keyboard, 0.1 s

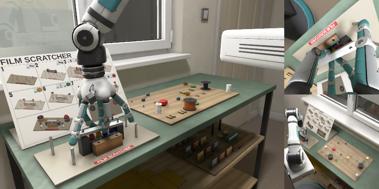R -127 269 568, 4 100 0, -66 2 75, 20, tips 0 -18 147, 100 -33 140, 11 15 146, -11 15 147, -89 -29 145. Base. Camera 1103, -1 29 96, 100 2 0

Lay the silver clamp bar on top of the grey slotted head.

> f3 x15
